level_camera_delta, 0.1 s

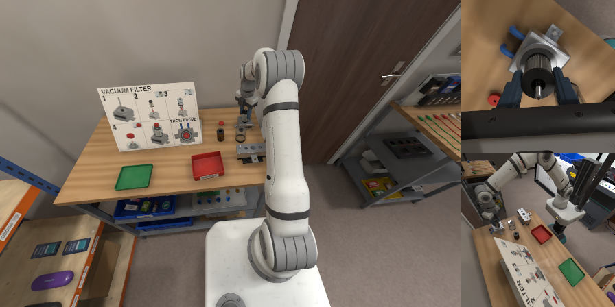R 79 571 711, 0 100 0, 70 0 -72, 39. Camera 657, 0 79 61, 100 0 0

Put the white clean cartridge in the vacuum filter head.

R500501500500500500516
